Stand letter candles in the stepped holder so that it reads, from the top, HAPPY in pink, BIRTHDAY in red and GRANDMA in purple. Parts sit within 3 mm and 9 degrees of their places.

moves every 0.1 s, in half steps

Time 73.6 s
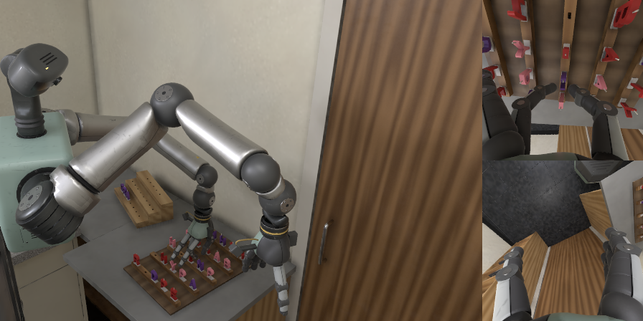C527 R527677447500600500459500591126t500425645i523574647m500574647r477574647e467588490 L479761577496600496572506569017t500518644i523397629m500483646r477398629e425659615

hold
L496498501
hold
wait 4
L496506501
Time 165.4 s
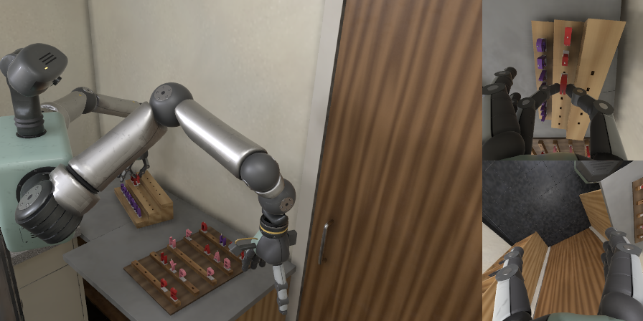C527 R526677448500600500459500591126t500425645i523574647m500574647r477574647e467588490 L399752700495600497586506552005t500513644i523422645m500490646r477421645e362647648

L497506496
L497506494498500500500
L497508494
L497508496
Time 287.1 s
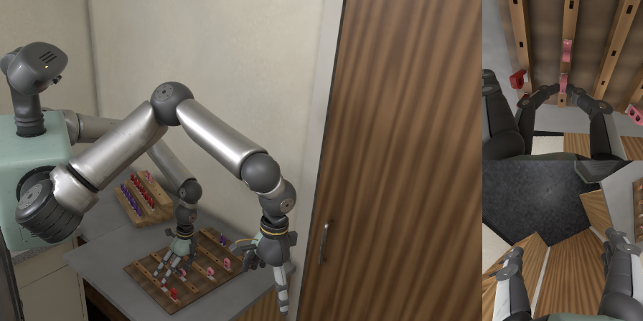C527 R527677447500600500459500591126t500425645i523574647m500574647r477574647e467588490 L465768562496600496572506569005t500513645i523401633m500490646r477402633e425663613

L498472500t500489496i500507506m500515494r500506505
L498456502t500490496i500506505r500506505
L495446507i500507504r500507505
L489438522m500516493r500507504
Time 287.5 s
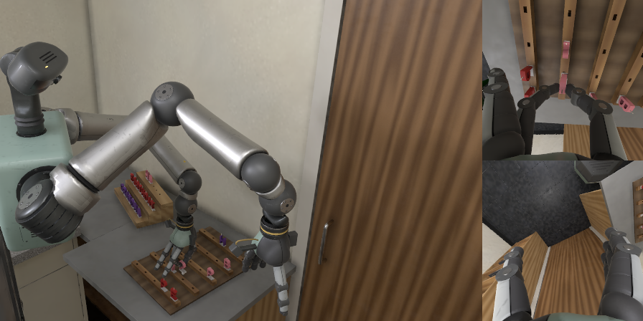C527 R527677447500600500459500591126t500425645i523574647m500574647r477574647e467588490 L465758563496600496572506569005t500512645i523410640m500490647r477409639e424658616

L482434543500502500500e480440540
L474442567500504500500r500505503e471428547
L468452584500504500500r500507504
L462466595500504500500
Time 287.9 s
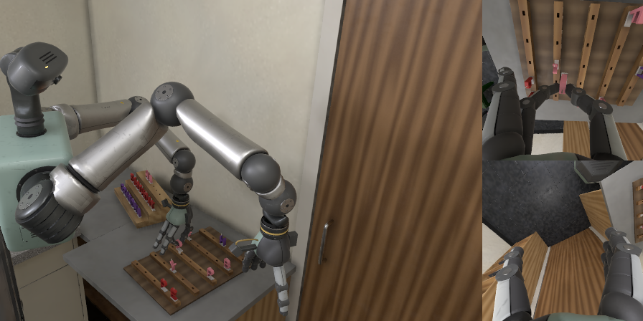C527 R527677447500600500459500591126t500425645i523574647m500574647r477574647e467588490 L460746578496600496574505568005t500512645i523416643m500490647r477416643e417646627

L461476599500506500500
L461484601500506502500
L461488601500504502500
L461494601500504502500
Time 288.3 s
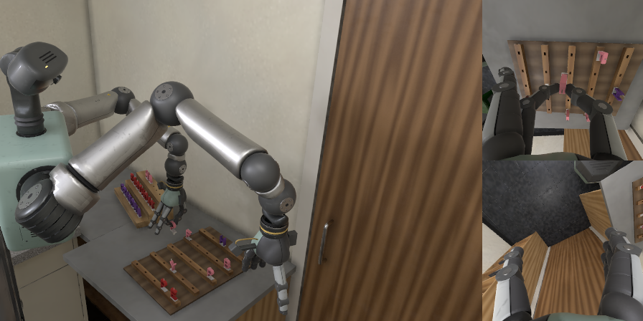C527 R527677448500600500459500591126t500425645i523574647m500574647r477574647e467588490 L451743601496600496576506565005t500512645i523417643m500490647r477419644e400642639

L462496597500506500500r500502501e436484530
L461496599500506500500
L461496599
L461496599502504500500
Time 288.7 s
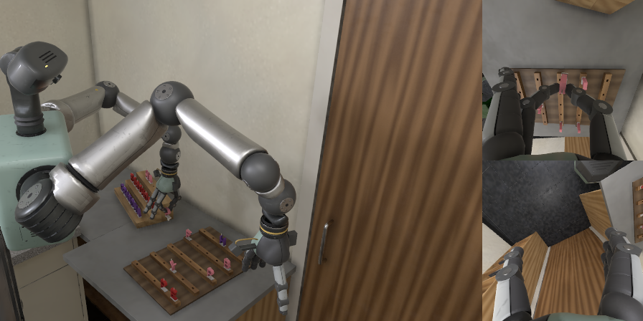C527 R527677447500600500459500591126t500425645i523574647m500574647r477574647e467587490 L443743623496600496578506562005t500512645i523417643m500490647r477421645e385639645

L463496599502506500500
L463496599500506502500
L463496599500504502500
L462494597500504500500e469492507
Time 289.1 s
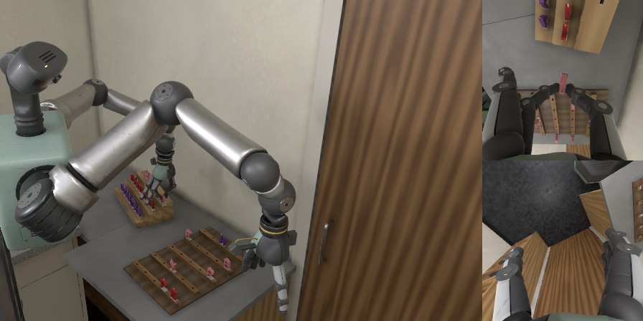C527 R527677448500600500459500591126t500425645i523574647m500574647r477574647e467588490 L435742646495600496581507559005t500512645i523417643m500490647r477421645e374639648

L462494597500504500500e477492506
L462496597502504500500e484496502
L460496597502504500500
L462496595500506500500
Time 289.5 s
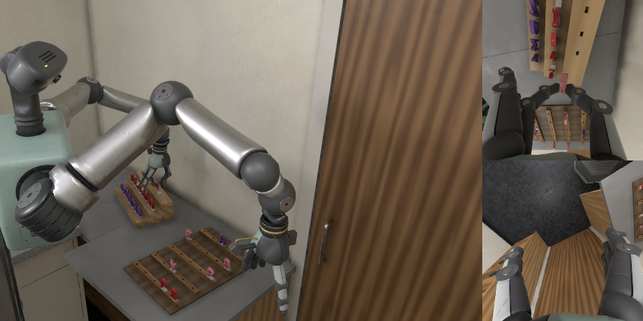C527 R526677448500600500459500591126t500425645i523574647m500574647r477574647e467587490 L427741668495600496583506556005t500512645i523417643m500490647r477421645e368637648

L462498595
L467500586502504500500
L471500577502504500500
L476500564502504500500
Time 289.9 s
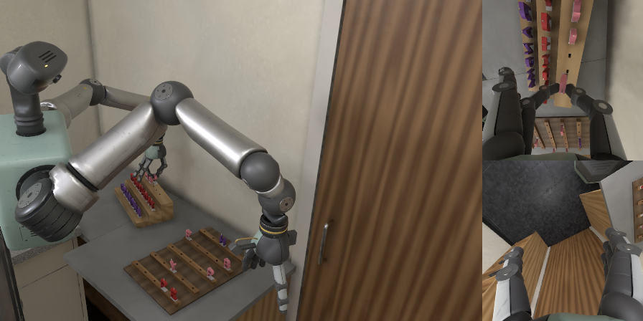C527 R526677448500600500459500591126t500425645i523574647m500574647r477574647e467588490 L420742687495600496585506553005t500512645i523417643m500490647r477421645e370639648

L478502552
L483508537502502502500
L489510522
L495506509
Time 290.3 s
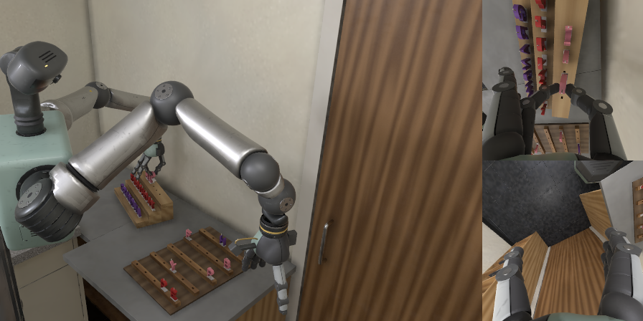C527 R527677448500600500459500591126t500425645i523574647m500574647r477574647e467588490 L418744695495600497585506552005t500512645i523417643m500490647r477421645e375641647

hold
hold
hold
hold
hold
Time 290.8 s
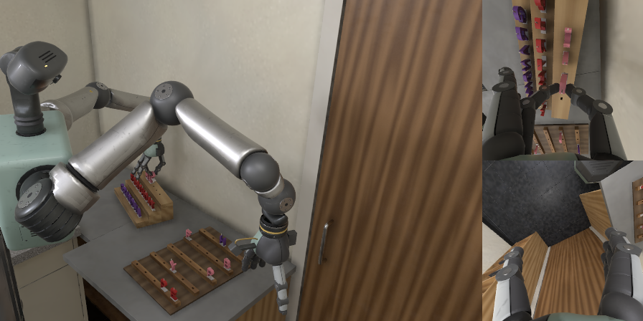C527 R526677448500600500459500591126t500425645i523574647m500574647r477574647e467587490 L418744695495600497585506552005t500512645i523417643m500490647r477421645e375641647

L499496492
hold
L499496494
hold
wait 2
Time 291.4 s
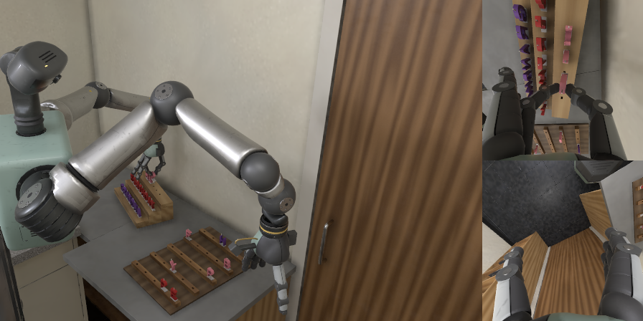C527 R527677448500600500459500591126t500425645i523574647m500574647r477574647e467587490 L418744695495600497585506552005t500512645i523417643m500490647r477421645e375641647

hold
hold
L497500496498500500500
L497504496
L499506496498502502500
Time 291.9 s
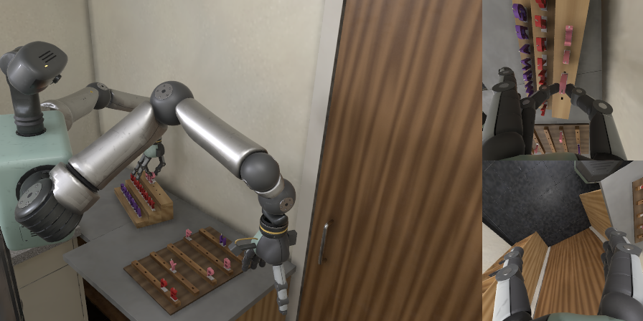C527 R526677448500600500459500591126t500425645i523574647m500574647r477574647e467588490 L418745695494600496585507552005t500512645i523417643m500490647r477421645e376642647

L501508496497502505500
L499508496
L497508496
L495506497
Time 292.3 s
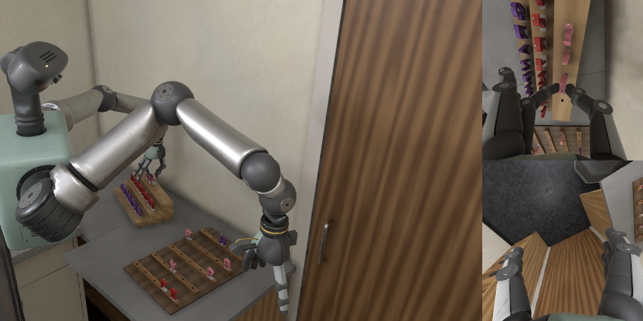C527 R527677448500600500459500591126t500425645i523574647m500574647r477574647e467588490 L418748695492600494586510551005t500512645i523417643m500490647r477421645e380644646

L497504496
L497502496
L499502496
L499504496
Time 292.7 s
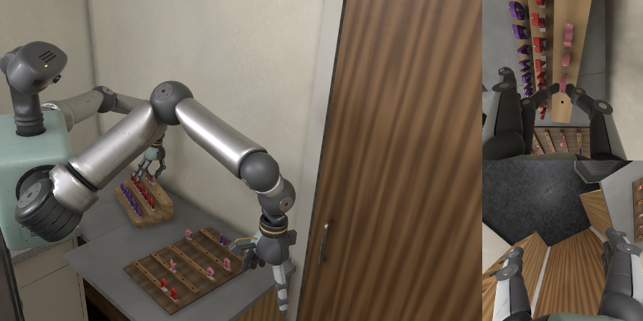C527 R526677448500600500459500591126t500425645i523574647m500574647r477574647e467587490 L418749695492600494586509551005t500512645i523417643m500490647r477421645e380645646

L499504496
L499506496
L497506496
L497506494
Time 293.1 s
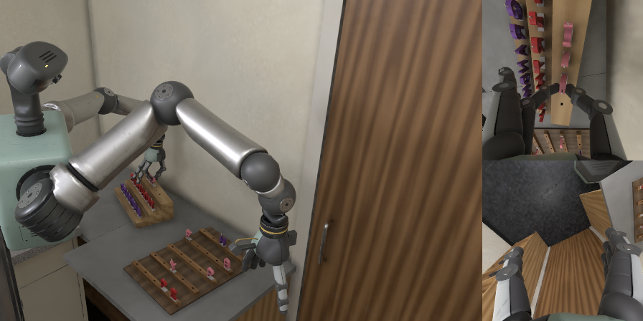C527 R527677448500600500459500591126t500425645i523574647m500574647r477574647e467588490 L418751695492600494586509551005t500512645i523417643m500490647r477421645e381646646

L497506496
L499504496
L499502496
hold
